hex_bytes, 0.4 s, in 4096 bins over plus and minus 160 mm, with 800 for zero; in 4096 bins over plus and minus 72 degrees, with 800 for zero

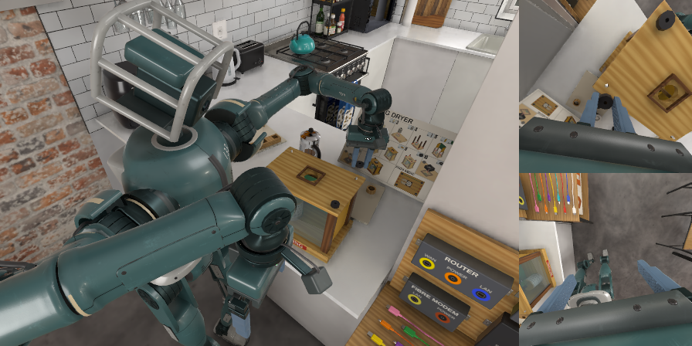R 2 461 248, 0 100 0, -46 0 -89, 110. L 308 600 750, 0 100 0, -98 0 19, 25. Base. Camera 899, 0 65 76, 100 0 0

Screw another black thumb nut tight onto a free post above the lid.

8008008008008008000008528187E480A7F97B8D6D800800800
